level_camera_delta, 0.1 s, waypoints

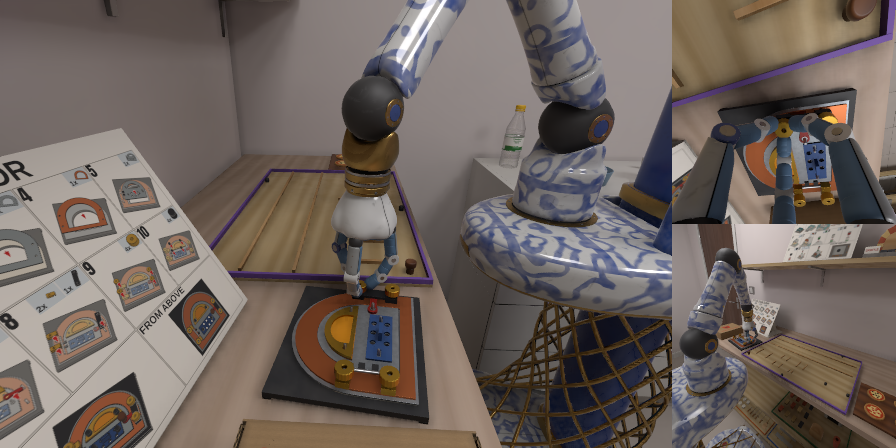R 39 303 440, -2 100 1, 65 2 -76, 15, tips 0 -16 146, 14 7 146, -14 8 146. Base. Camera 348, 0 42 91, 100 -1 0

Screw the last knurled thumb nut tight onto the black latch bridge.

R500498499498603500485t500519489i478488485m521487485 B500499500
